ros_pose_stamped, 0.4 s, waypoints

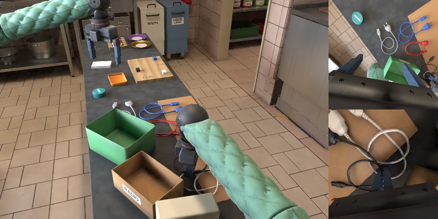R 671 -344 13, 3 1 -100, -98 -22 -3, 5. L 827 85 263, 0 0 -100, 0 -100 0, 110. Camera 103 -584 645, 73 42 -54, 49 -87 -2
right_pose: {position: {x: 0.6706, y: -0.3444, z: 0.0126}, orientation: {x: -0.781, y: 0.625, z: -0.007, w: 0.014}}
right_gripper: {position: 0.0046}
left_pose: {position: {x: 0.8266, y: 0.0847, z: 0.2627}, orientation: {x: -1.000, y: -0.001, z: 0.001, w: 0.001}}
left_gripper: {position: 0.1100}

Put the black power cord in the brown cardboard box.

right_pose: {position: {x: 0.6964, y: -0.3303, z: 0.1443}, orientation: {x: -0.784, y: 0.621, z: 0.004, w: -0.008}}
right_gripper: {position: 0.0000}
left_pose: {position: {x: 0.8271, y: 0.0847, z: 0.2625}, orientation: {x: -1.000, y: -0.001, z: 0.000, w: 0.001}}
